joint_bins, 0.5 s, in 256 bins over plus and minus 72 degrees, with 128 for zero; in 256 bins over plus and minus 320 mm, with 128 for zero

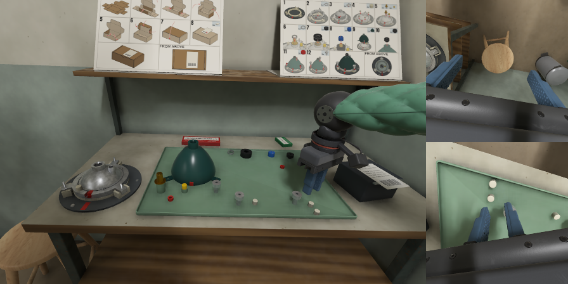R joints 33 62 -59 95 64 -72 1, 672 -494 70, -1 0 -100, -49 87 0, 26. L joints 19 70 -30 124 69 -93 42, 571 437 297, 0 0 -100, 0 100 0, 110. Torso joints 929. Base. Camera 256 -224 401, 90 -1 -44, 1 -100 3

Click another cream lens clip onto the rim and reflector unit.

127 127 128 124 128 131 124 60 128 128 128 128 128 128 128 255 128 128 128 128
